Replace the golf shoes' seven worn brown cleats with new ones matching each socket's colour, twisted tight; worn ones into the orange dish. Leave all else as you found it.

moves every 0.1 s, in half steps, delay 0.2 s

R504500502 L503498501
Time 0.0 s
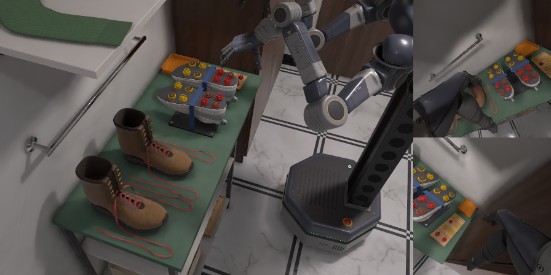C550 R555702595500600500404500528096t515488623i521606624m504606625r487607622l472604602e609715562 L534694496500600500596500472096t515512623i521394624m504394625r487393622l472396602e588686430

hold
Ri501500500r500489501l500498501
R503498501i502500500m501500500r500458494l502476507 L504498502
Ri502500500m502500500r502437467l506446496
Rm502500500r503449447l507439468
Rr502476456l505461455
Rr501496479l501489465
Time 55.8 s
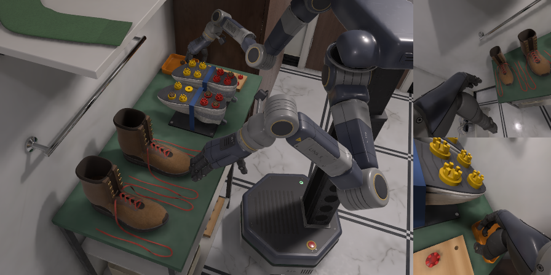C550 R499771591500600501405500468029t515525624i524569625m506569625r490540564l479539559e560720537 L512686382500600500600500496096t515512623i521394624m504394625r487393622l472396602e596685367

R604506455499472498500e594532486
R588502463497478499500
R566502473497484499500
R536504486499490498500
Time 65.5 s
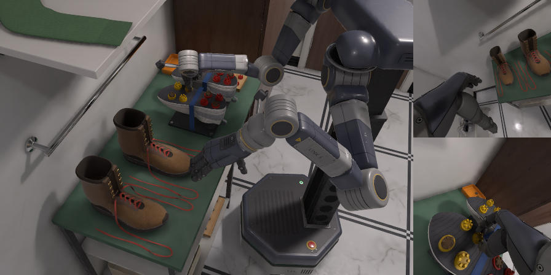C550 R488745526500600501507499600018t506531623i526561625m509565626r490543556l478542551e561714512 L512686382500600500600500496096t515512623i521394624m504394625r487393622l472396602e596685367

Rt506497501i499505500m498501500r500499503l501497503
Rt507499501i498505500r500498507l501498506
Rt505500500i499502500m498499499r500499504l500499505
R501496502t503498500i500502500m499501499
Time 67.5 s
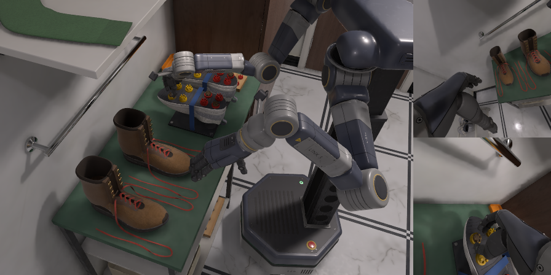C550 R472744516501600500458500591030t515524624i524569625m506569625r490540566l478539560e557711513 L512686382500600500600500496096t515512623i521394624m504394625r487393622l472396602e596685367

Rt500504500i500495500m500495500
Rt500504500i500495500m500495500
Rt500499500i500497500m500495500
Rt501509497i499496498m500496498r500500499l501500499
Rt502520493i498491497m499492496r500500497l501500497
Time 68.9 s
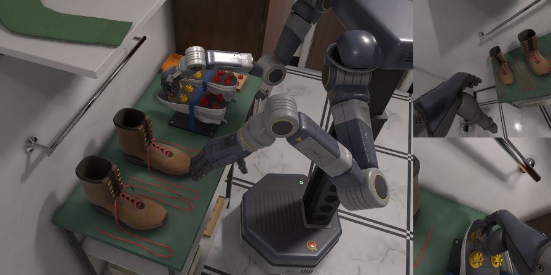C550 R472746517501600500419500559015t519531624i524562625m506560625r490540559l479539554e566720520 L512686382500600500600500496096t515512623i521394624m504394625r487393622l472396602e596685367

R502498503501452502500
hold
R501500502500498500500r499502499l500501499
hold
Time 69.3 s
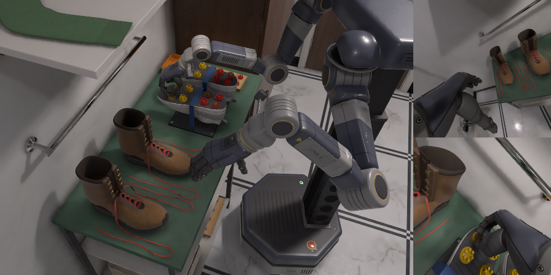C550 R472745516500600500401500511015t515531624i524561625m505561625r491540557l479540552e569724526 L512686382500600500600500496096t515512623i521394624m504394625r487393622l472396602e596685367

R501500502500494500500t501523491i498488496m501490496
R501504502500462500500t500518494i499490497m501493497r500501499l500501500
R501506502499430498500t500515495i499492497m501494497e490498514
R502508503499414498500t500513496i499494498m500496498
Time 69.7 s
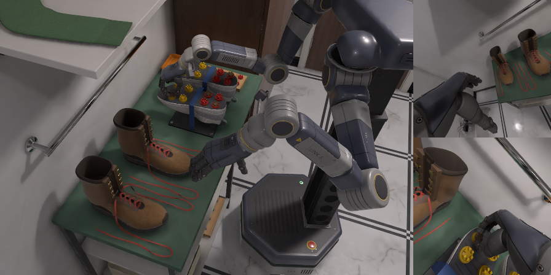C550 R472745516500600500400500508015t515531624i524561625m505561625r490542556l478541551e569724527 L512686382500600500600500496096t515512623i521394624m504394625r487393622l472396602e596685367

R504508502500410500500t500511497i499495499
R504506502500410500500t500510498i499496499m500497499
R502506503501410497500t500509498i499496499m500497499
R504504502501410497500t500509498m500498500
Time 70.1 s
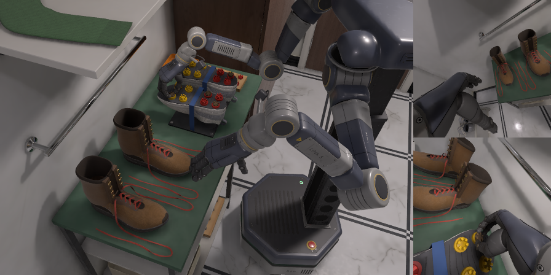C550 R472746516499600500413500451016t514530624i524561625m506561624r490543556l478542551e565722531 L512686382500600500600500496096t515512623i521394624m504394625r487393622l472396602e596685367

R504504502499410498500t500508498i499497499
R504504502499410498500
R504504502499416498500
R504502502499448498500m500498499r500500501
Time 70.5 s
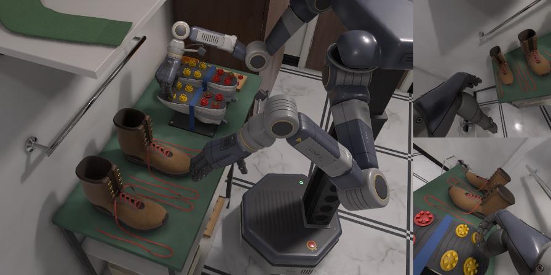C550 R472745516499600500462500408016t514530624i524561625m506561625r490543556l478542551e552714536 L512686382500600500600500496096t515512623i521394624m504394625r487393622l472396602e596685367

R504502502501480497500t500507498l501499501
R504504502502496499500
hold
hold
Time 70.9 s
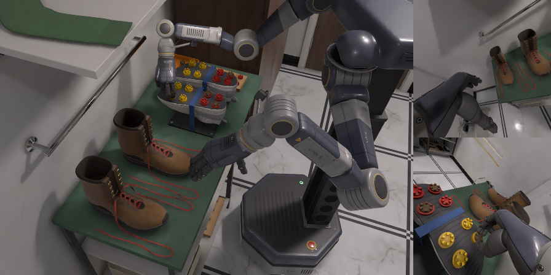C550 R472745516500600500501500400017t514530624i524562625m506562625r490543556l478542551e543706539 L512686382500600500600500496096t515512623i521394624m504394625r487393622l472396602e596685367

R504488502t500509498i499496499m500497499
R503474505501502497500t500511498i499495499m500496499
R504460524499514498500t501511497i499494498
R506456549500528500500m500495498
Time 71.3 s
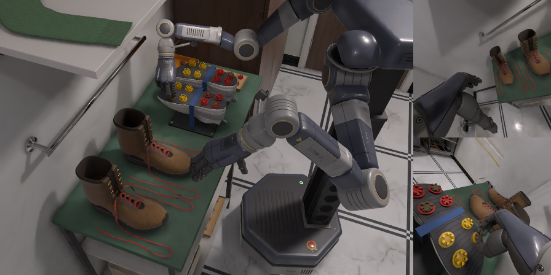C550 R472745516499600500501500400017t514530624i524562625m506562625r490543557l479541552e543706539 L512686382500600500600500496096t515512623i521394624m504394625r487393622l472396602e596685367

R506470585500548500500r500501499l500501499
R505488612499566498500e529530519
R504500625500574500500
R504502625502574499500
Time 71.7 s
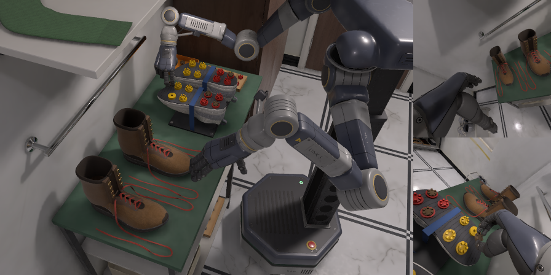C550 R472737523499600500486500401016t514531624i524562625m506562625r490543557l479541552e545708542 L512686382500600500600500496096t515512623i521394624m504394625r487393622l472396602e596685367

R503500623502574499500t502511497
R504498622500574500500
R504500622500572500500
R503500623502572499500
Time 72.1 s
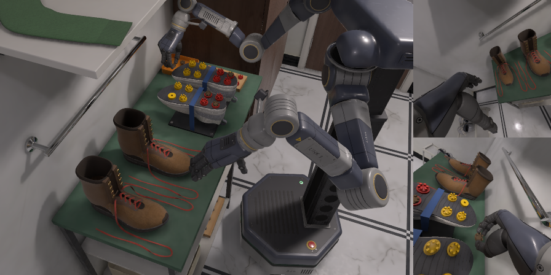C550 R472737553500600500431500428016t514531624i524562625m506562625r490543556l478542551e551714546 L512686382500600500600500496096t515512623i521394624m504394625r487393622l472396602e596685367

R503500623502574499500
R503500623503574501500
R504506622501572502500
R503520616500568500500e489490509
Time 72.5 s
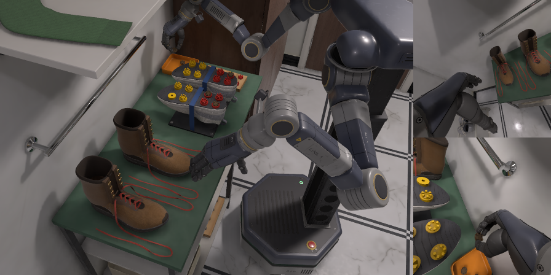C550 R472737580501600500403500476016t514531624i524562625m506562625r490543556l478542551e554716550 L512686382500600500600500496096t515512623i521394624m504394625r487393622l472396602e596685367

R503552594502556499500
R499584568503542501500
R502610535503522501500
R502616511
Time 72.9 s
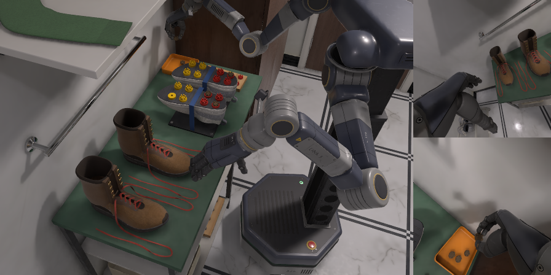C550 R472742605500600499403500525016t514531624i524562625m506562625r490543556l478542551e553714553 L512686382500600500600500496096t515512623i521394624m504394625r487393622l472396602e596685367

R502600499500500500500
R501574497
R501540497
Rt503511497
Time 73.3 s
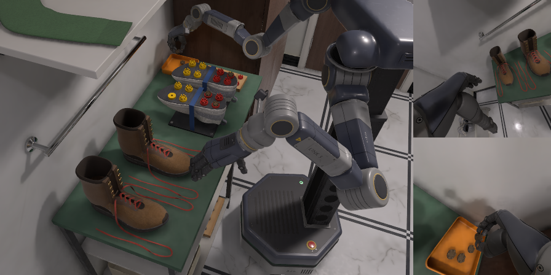C550 R472765610500600499406501535016t514531624i524562625m506562625r490543556l478542551e556717553 L512686382500600500600500496096t515512623i521394624m504394625r487393622l472396602e596685367

R502500499
hold
hold
hold
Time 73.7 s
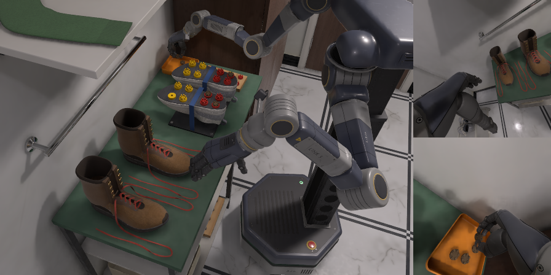C550 R472770609500600500406500535016t515531624i524562625m506562625r490543556l478542551e557717553 L512686382500600500600500496096t515512623i521394624m504394625r487393622l472396602e596685367

R502498499
R501498497
hold
hold
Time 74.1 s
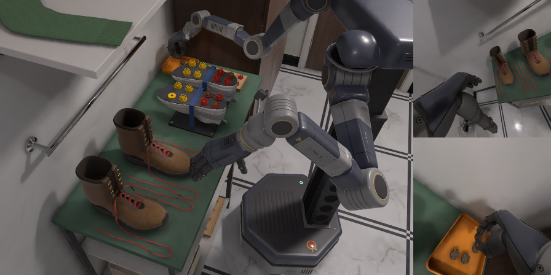C550 R472770609500600500406500535016t516531624i524562625m506562625r490543556l478542551e557717553 L512686382500600500600500496096t515512623i521394624m504394625r487393622l472396602e596685367

hold
R503524501
R504546502
R504554502t501511497
R501548502t500508498i499495499m500497499
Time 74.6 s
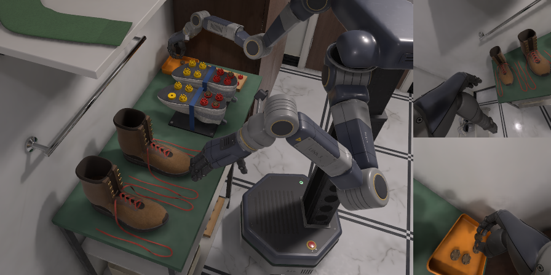C550 R472772609500600500406500535016t516531624i524562625m506562625r490543556l478542551e557717553 L512686382500600500600500496096t515512623i521394624m504394625r487393622l472396602e596685367

R501530502t500503500i500498500m500499500
Rt500499500i500501500m500501500
R503498501t500498500i500502500m500502500
Rt500497500i500504500m500503500
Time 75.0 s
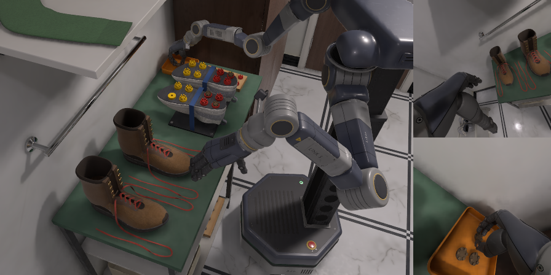C550 R472782609500600500406501535017t515530624i524562626m506562625r490543556l478542551e557717555 L512686382500600500600500496096t515512623i521394624m504394625r487393622l472396602e596685367

Rm500503500
Rm500503500r500499501l500499501
Ri500501500r500500503l501497503
R503496501t500498500i499503500m500503500r500499505l501498505
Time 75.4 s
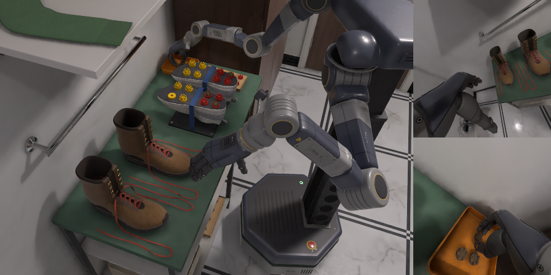C550 R472782609500600500406500535023t515527624i524566626m506565625r490543556l478542551e557717555 L512686382500600500600500496096t515512623i521394624m504394625r487393622l472396602e596685367

R503472501r500497505l500499503
R506450498t500498500m500502500r500498505l500501504
R536446488500502500500r500499504l500499504
R569458478l501499504
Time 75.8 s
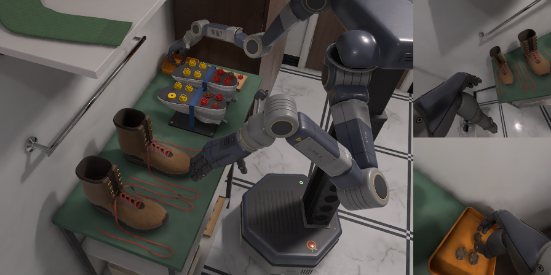C550 R472780609500600500406500535028t515526624i524568626m506568625r490542561l479540555e557717555 L512686382500600500600500496096t515512623i521394624m504394625r487393622l472396602e596685367

R595478470500502500500r500500502
R608494467500504500500r500500502
R611502465
R611504465499504498500
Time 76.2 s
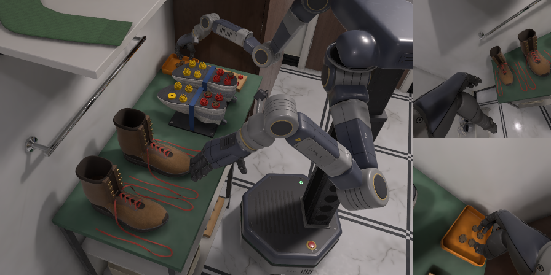C550 R482771606500600500407500536029t515525624i523569626m506569625r490541565l479539559e568725547 L512686382500600500600500496096t515512623i521394624m504394625r487393622l472396602e596685367

R609504466499504498500
R610504467497504499500
R611502465497504499500
R608502467500504500500
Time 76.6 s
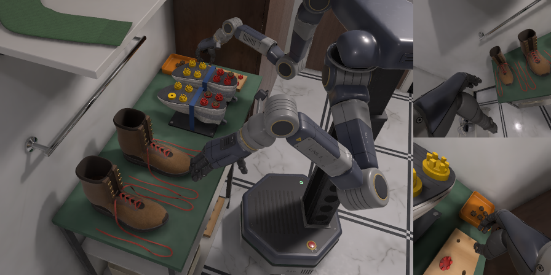C550 R508771597500600501408500539029t515525624i523569626m506569625r490541566l479539559e592731540 L512686382500600500600500496096t515512623i521394624m504394625r487393622l472396602e596685367

R589502472500502500500
R566502480
R535502491
R512502499499502498500
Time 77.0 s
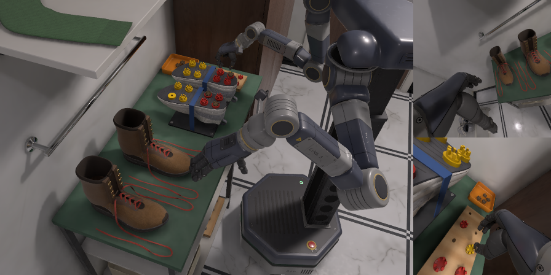C550 R530771590500600501409499541029t515525624i523569626m506569625r490541566l479539559e617729536 L512686382500600500600500496096t515512623i521394624m504394625r487393622l472396602e595685367

hold
R501500502
R503504501
R503520501
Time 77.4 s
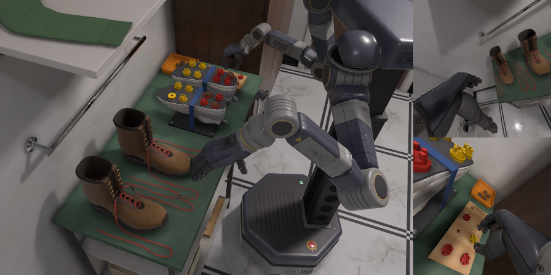C550 R535772589500600500409500542029t515525624i523569626m506569625r490541566l479539559e621728535 L512686382500600500600500496096t515512623i521394624m504394625r487393622l472396602e595685367

R501534502
R500538500
R500530500t500504500i500495500m500496500
R503518501t500505500i500494500m500495500
